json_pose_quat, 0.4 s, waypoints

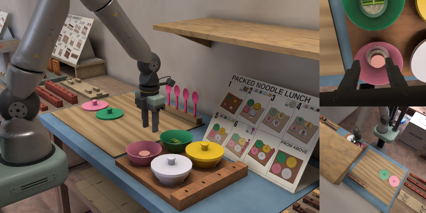R 434 -101 138, -1 0 -100, 1 -100 0, 44. Base. Camera -238 -1023 650, 57 74 -36, 79 -62 -2
{"arm": {"position": [0.434, -0.101, 0.138], "rotation": [0.000, -1.000, -0.003, 0.003], "gripper": 0.044}, "base": [0.000, 0.000, 0.000]}

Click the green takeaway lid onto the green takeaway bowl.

{"arm": {"position": [0.465, 0.042, 0.127], "rotation": [0.003, -1.000, -0.003, 0.003]}}
